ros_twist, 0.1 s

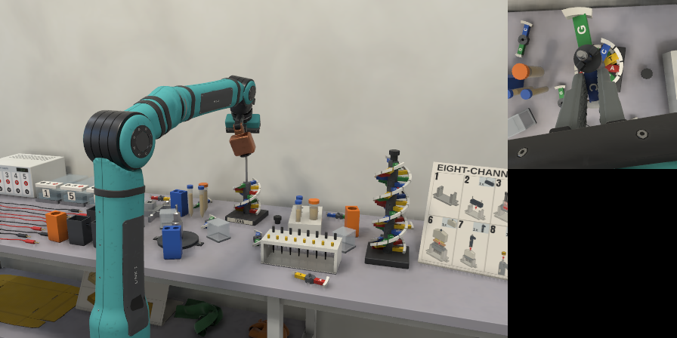R 738 152 274, 40 22 -89, 48 -88 0, 13. Base. Camera -493 -777 590, 78 57 -25, 58 -81 -1

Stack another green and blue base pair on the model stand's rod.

twist: {linear: {x: 0.004, y: 0.007, z: -0.209}, angular: {x: 0.00, y: 0.00, z: 0.00}}
gripper: {position: 0.000}
cmd_vel: {linear: {x: 0.000, y: 0.000}, angular: {z: 0.00}}
